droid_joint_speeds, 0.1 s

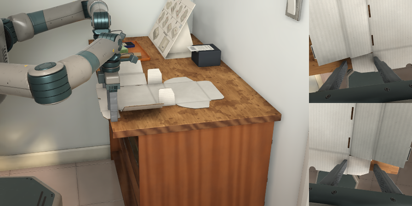R joints 99 41 -91 111 99 -90 61, 557 -178 14, -1 4 -100, 17 -99 -4, 83. L joints 100 37 -90 119 99 -89 92, 508 127 14, 1 -4 -100, 16 -99 4, 83. Torso joints 485. Base. Camera 658 -1579 682, 3 91 -41, 100 -4 0

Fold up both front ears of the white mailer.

[0.00, -0.12, 0.00, -0.01, 0.01, 0.02, 0.11, 0.35, 0.00, -0.17, 0.00, -0.06, 0.00, 0.01, 0.10, 0.35, -0.001, 0.000, 0.000, 0.00]
